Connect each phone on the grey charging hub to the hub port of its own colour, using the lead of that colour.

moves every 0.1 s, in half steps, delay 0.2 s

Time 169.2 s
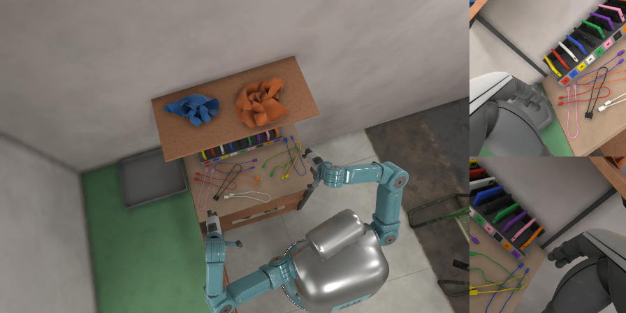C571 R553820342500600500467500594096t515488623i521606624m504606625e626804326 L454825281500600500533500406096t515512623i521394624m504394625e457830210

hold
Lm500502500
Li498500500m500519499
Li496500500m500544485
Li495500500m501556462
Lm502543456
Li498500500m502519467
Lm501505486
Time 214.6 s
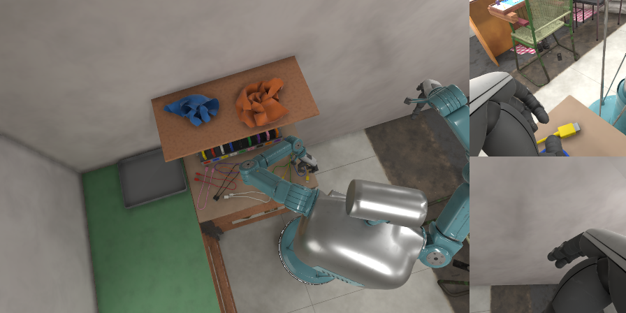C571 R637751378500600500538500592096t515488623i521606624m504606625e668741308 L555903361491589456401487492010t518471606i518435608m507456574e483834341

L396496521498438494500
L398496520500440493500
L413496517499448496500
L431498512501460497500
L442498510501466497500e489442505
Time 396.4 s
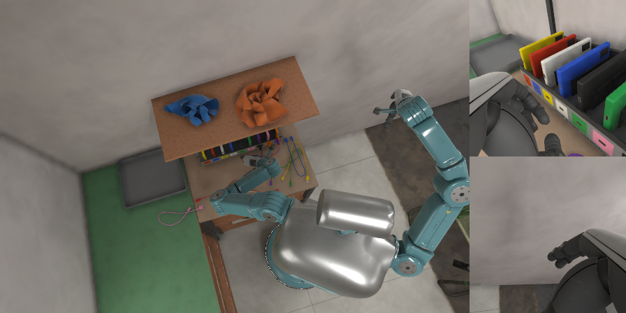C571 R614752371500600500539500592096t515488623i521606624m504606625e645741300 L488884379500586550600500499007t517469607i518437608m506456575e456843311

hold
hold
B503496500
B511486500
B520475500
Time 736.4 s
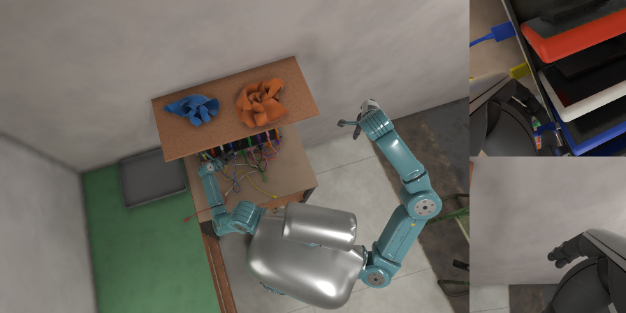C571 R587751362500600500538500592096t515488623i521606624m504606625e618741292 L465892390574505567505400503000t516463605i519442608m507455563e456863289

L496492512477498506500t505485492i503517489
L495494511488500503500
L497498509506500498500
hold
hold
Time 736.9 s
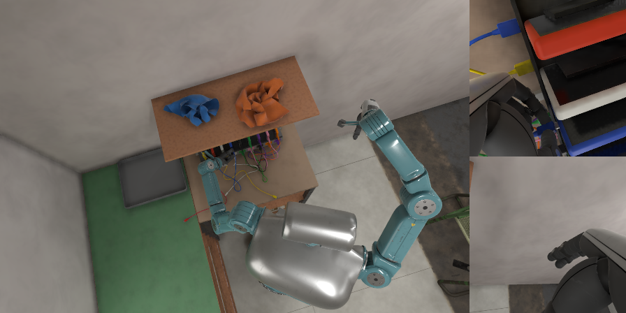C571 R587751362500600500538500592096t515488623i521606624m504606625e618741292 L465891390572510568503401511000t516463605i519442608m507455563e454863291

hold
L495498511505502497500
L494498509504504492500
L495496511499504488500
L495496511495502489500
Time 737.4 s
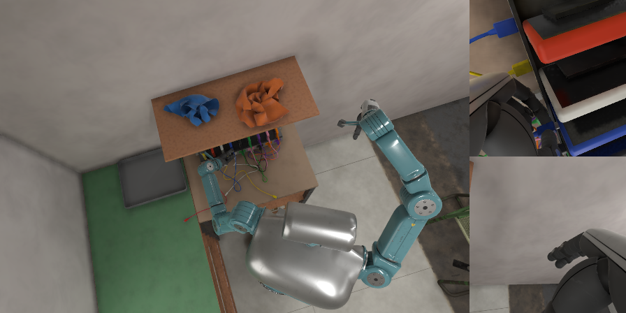C571 R587751361500600500538500592096t515488623i521606624m504606625e618741292 L465891390573504568500400507000t516463605i519442608m507455563e455863291

L495498511504500502500
L495498511516500516500
L495498511509500511500
L495496511499500498500t506485492i503517488
L495496511496500493500
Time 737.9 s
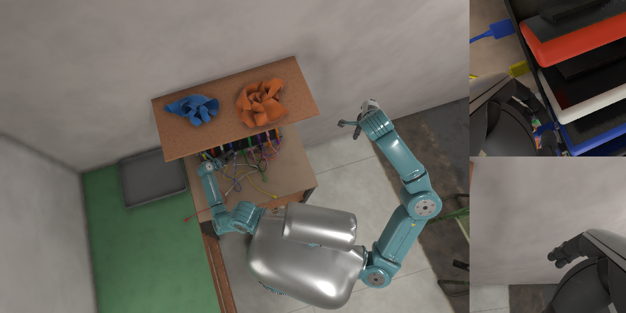C571 R587751361500600500538500592096t515488623i521606624m504606625e618741292 L465891390574504567502400504000t516463605i519442608m507455563e455863290

hold
hold
hold
L496498505t505489495i503512493
L497500502t502497499i501504498
L497498502t499501500i498500500
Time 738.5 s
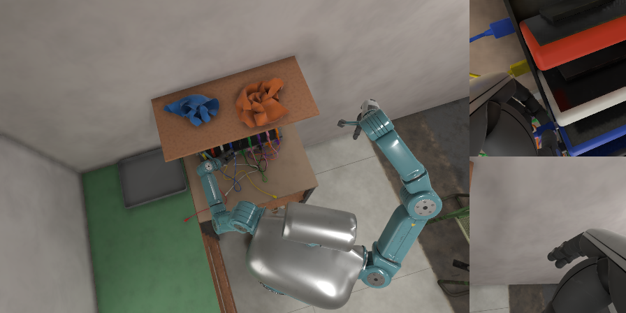C571 R587751362500600500538500592096t515488623i521606624m504606625e618741292 L465891390574503567498400506000t516463605i518442608m507455563e455863291

L492496506t498501499i495498499
L501500497503502501500t499502501i498498500
L507502488504506502500t500502501
L511502481504508502500t500502500i499499500
L511502481504508499500t500501499
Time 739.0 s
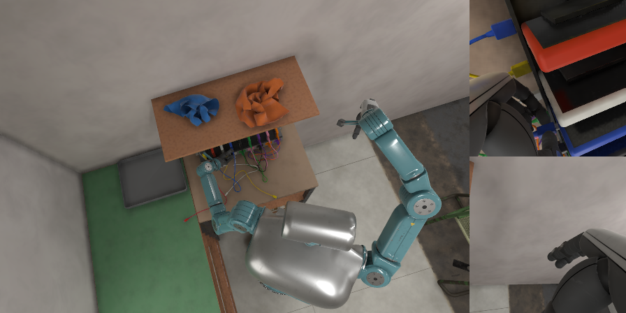C571 R587751362500600500538500592096t515488623i521606624m504606625e618741292 L465891389575502567499400505003t516466606i518440608m507455563e455863290

L509502482504506499500t500499499
L509502484503506501500t502498501i501503500m500502512
Lt502496501i501505500
Li501505500
Lt500497500i500505500
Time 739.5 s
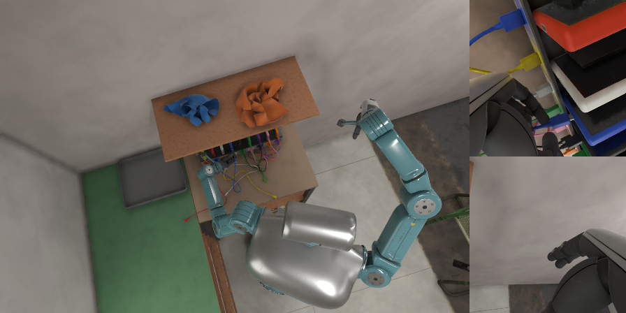C571 R587751362500600500538500592096t515488623i521606624m504606625e618741292 L468892385578501562500400502003t516466606i518439608m507456565e456863286

L499500503i500500499
Lt500498500
L499500503t500498500
Lt500497500
Lt500496500
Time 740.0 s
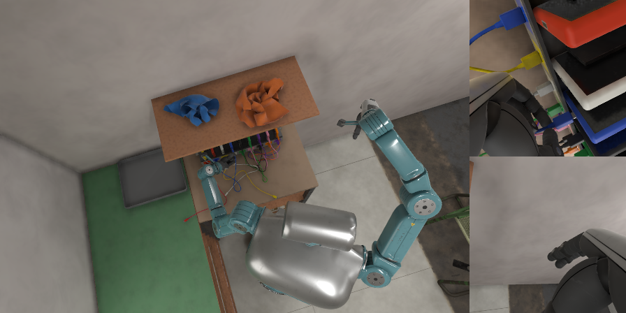C571 R587751362500600500538500592096t515488623i521606624m504606625e618741292 L468892385579501562499400502000t517462606i519443608m507457574e456863287

Lt500496500
Lt500499499i500502499m500500499
Lt501496497i501506498m500500497
L499500503t501494495i501509496
L497498507t501492495m500500497
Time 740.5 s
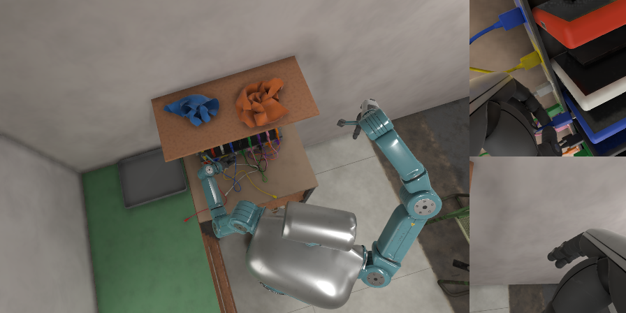C571 R587751362500600500538500592096t515488623i521606624m504606625e618741292 L468892385579501562500400502000t517459607i519442608m507457575e456863287

L497496509i501508496m500500497
L496494512t502491495i502509496m500500497
L496494515t502490494i502510495m500500497
L495496518500500500500i502511494m500500497
L493494519499500498500m500500497
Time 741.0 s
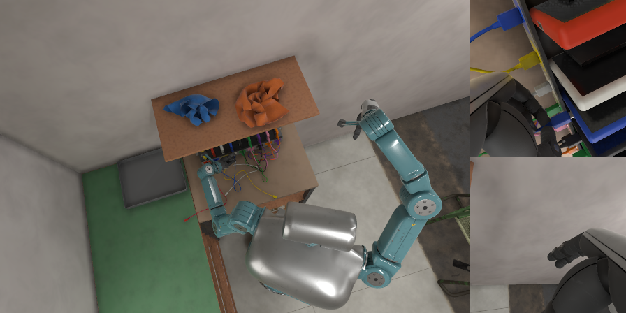C571 R587751362500600500538500592096t515488623i521606624m504606625e618741292 L468891386579501562499400502000t517458605i519444607m507457570e455863288

L493492522499500498500m500500497
L493492522497500499500m500500497
L494490523m500500497
L492488524
L492486527501500502500m500499498
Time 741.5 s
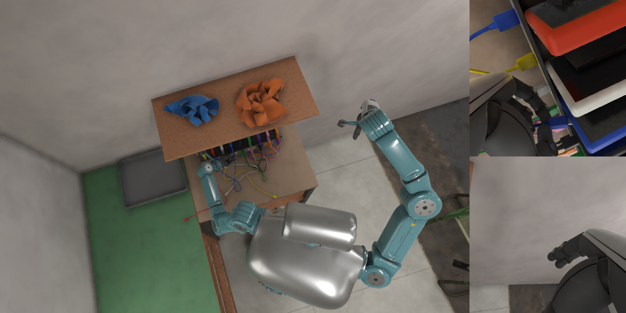C571 R587751362500600500538500592096t515488623i521606624m504606625e618741292 L468892387579502561498400506000t515456603i521444607m507456565e454863290

L490486528
L490486528503498501500
hold
L492486527506500501500
hold
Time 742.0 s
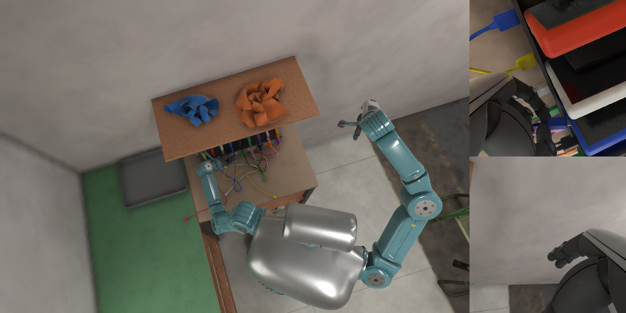C571 R587751361500600500538500592096t515488623i521606624m504606625e618741292 L468892387579503562497400509000t514455602i521444607m507455563e454862291

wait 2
L491484526
L490484524
L490482524
L488482525
L487482528
L487482531
L487480531
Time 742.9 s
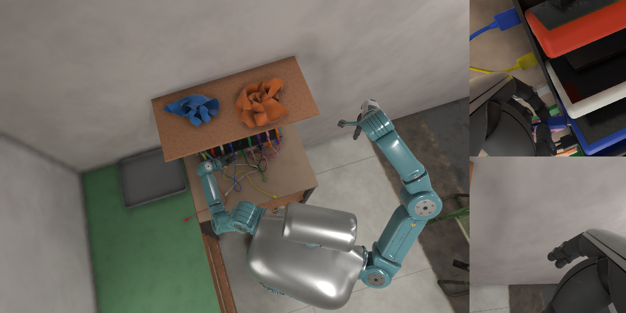C571 R587751361500600500538500592096t515488623i521606624m504606625e618741292 L468891387579503562497400509000t514454602i521443607m507455563e454862291

hold
hold
L487480531
L487480531504500502500
L488478529
L488478529504500502500
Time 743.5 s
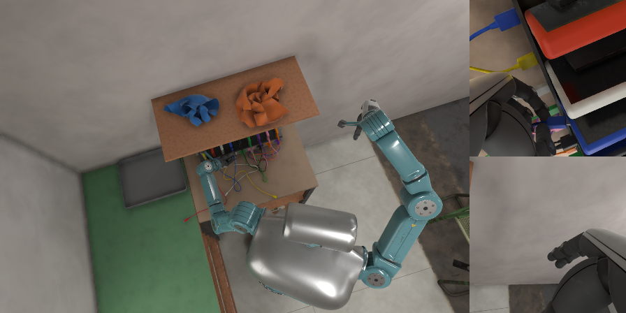C571 R587751361500600500538500592096t515488623i521606624m504606625e618741292 L467891387579503561497401510000t514454602i521442607m507455563e454862291

L488478529504500502500
L488478529504500502500
hold
hold
L490484524
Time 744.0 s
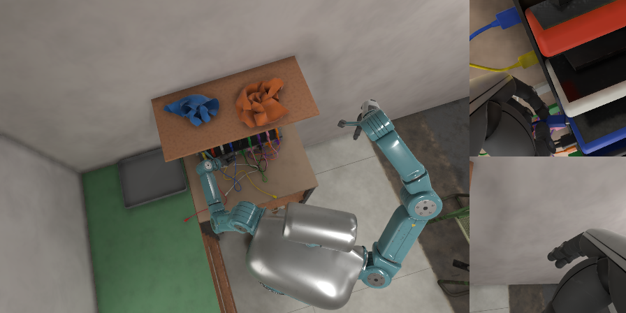C571 R587751361500600500538500592096t515488623i521606624m504606625e618741292 L468891387579505561496401513000t515452601i521442608m507455563e453862292

L492488520
L494492513
L497496509
L497498507
L498500504
L498500501
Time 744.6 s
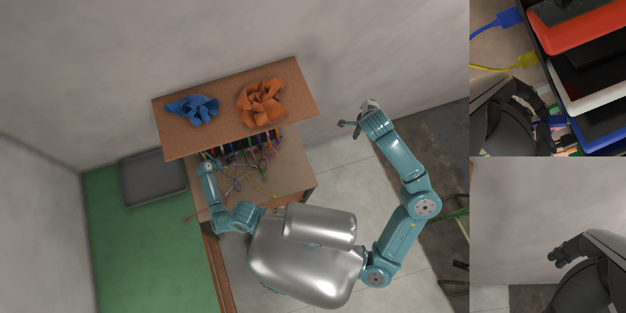C571 R587751362500600500538500592096t515488623i521606624m504606625e618741292 L468891387578504562496401511000t515453602i521443608m507455563e454862291

L500500500
L500500500
hold
Lt503495498i499509494
Lt503498501i499506497
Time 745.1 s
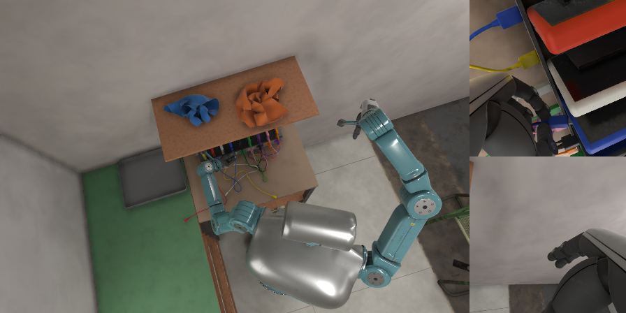C571 R587751362500600500538500592096t515488623i521606624m504606625e618741292 L468892387579504562497400510000t516455602i521444608m507455563e454862290

Lt503500501i500505497
hold
Lt503497500i501506497
L498498501493500500500t503495499i501507496
L499494503482500498500t503494498i501508495
